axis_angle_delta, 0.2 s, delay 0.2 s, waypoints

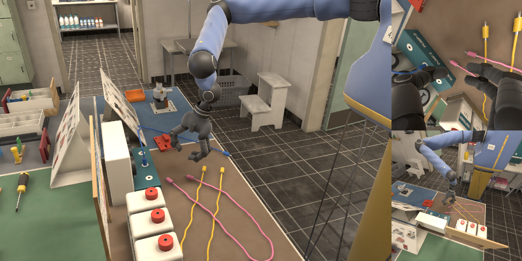R 657 -344 122, 31 -12 -94, -71 63 -32, 34, tips 0 -29 159, 15 28 160, -15 28 160. Base. Camera 900 581 764, -26 -83 -49, -96 29 0

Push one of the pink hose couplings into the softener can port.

position: -1.0 0.4 -1.4; rotation: 0.33 0.11 -0.94 41.3; gripper: 3.5; index: 0.0 0.0 0.0; middle: 0.0 0.1 0.0
base: 0.0 0.0 0.0
